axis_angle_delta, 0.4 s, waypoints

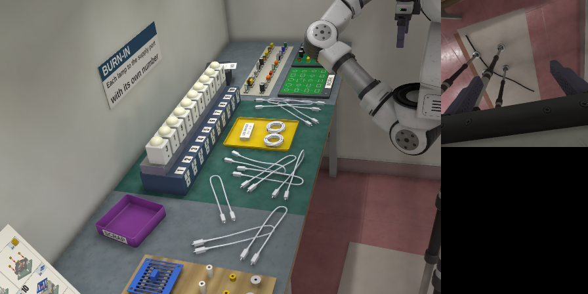R 328 -398 318, 0 0 -100, 0 -100 0, 110. Base. Camera 201 1114 926, 41 -72 -56, -90 -41 -13

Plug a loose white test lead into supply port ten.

position: 0.0 0.0 0.0
base: 5.9 -6.2 3.2
